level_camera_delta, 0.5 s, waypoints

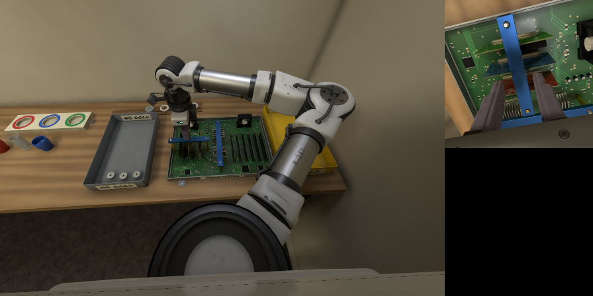R -127 466 403, 0 100 0, -7 0 100, 35. Base. Head -2 54. Camera 1410, 0 81 58, 100 0 0

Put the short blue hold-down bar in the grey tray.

R500534500500501500500
